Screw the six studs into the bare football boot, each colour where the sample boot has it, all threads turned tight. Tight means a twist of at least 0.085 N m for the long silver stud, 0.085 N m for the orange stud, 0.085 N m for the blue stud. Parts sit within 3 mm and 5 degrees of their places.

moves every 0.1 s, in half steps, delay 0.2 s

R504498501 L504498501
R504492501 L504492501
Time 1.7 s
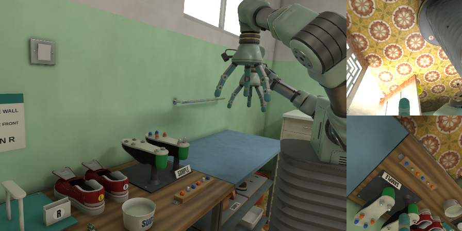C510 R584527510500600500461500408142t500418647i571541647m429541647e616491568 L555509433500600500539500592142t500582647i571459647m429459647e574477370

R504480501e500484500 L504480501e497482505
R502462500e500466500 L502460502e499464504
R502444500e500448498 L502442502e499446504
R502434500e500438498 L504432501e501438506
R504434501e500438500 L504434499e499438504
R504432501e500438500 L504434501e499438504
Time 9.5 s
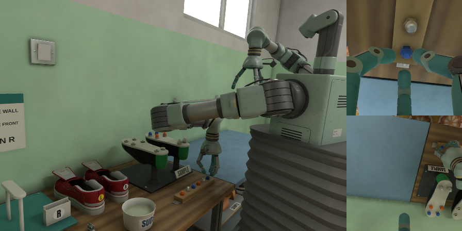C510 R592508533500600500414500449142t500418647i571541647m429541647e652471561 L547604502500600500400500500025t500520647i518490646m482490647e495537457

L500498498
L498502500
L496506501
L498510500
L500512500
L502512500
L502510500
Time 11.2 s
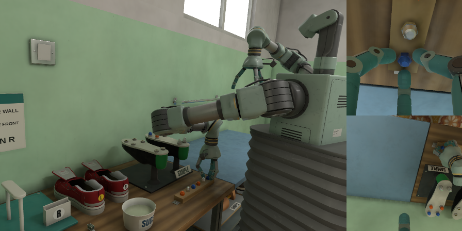C510 R592508533500600500414500449142t500418647i571541647m429541647e652471561 L547609503500600500400500500025t500520647i518490646m482490647e495540456

L502502498
hold
L502502500
L502502500
L502502500
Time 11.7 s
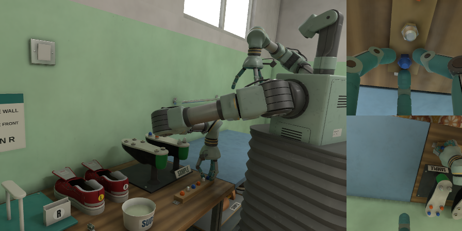C510 R592508533500600500414500449142t500418647i571541647m429541647e652471561 L547610503500600500400500500025t500520647i518490646m482490647e495540456

L502502498
L502498500
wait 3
Lt500501500
hold
L502498498t500495500i496503500m504502500
Lt500495500
hold
Lt500495500i495502500m504503500
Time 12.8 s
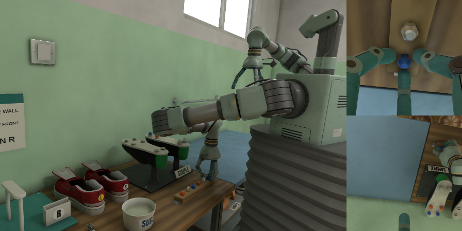C510 R592508533500600500414500449142t500418647i571541647m429541647e652471561 L547610503500600500400500500019t500517647i516491647m484491647e495540456

Lt500495500i496502500m504503500
Lt500495500i496502500m504503500
Lt500498499i497502498m503502498
Lt500495497i493504496m507504496
Lt500492495i489507493m511506493
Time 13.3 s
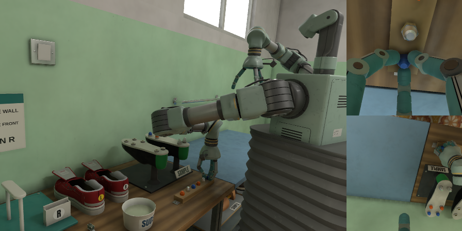C510 R592508533500600500414500449142t500418647i571541647m429541647e652471561 L547610503500600500400500500013t500514647i513493647m487492647e495540456

hold
hold
hold
hold
hold
L502496500
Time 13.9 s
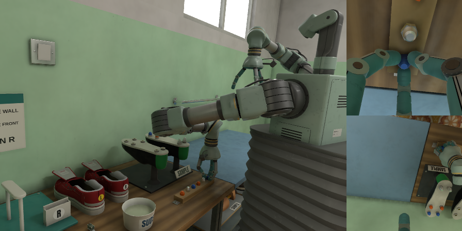C510 R592508533500600500414500449142t500418647i571541647m429541647e652471561 L547610503500600500400500500012t500513646i512494646m488493646e495540456

L502486500
L502470500500498500500
L502444500500486500500
L500416500500470502500
L494382501500448502500
L488358502500434500500
L478342503500424500500
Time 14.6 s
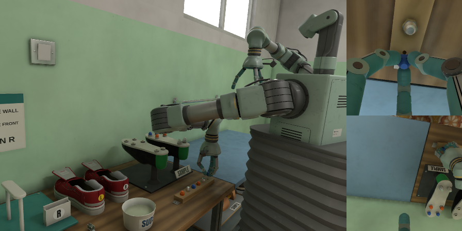C510 R592508533500600500414500449142t500418647i571541647m429541647e652471561 L546599503500600500401500488012t500513646i512494646m488493646e494535456

L466340505500420500500
L443350511500418500500
L416370517500418500500
L386408524500418500500
L363444530500418500500
